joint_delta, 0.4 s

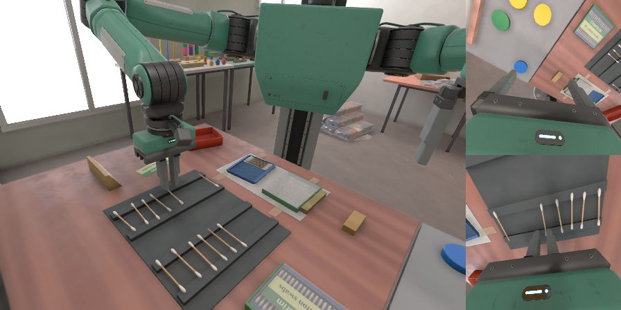R joints 102 42 -113 104 -84 73 -5, 578 -206 35, 0 0 -100, 90 -44 -1, 13. L joints 104 47 -89 97 101 -99 51, 598 258 212, 0 0 -100, 0 -100 0, 110. Torso joints 512. Camera 946 56 351, -83 -28 -49, -35 94 6

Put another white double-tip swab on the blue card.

R490498496492489492498500
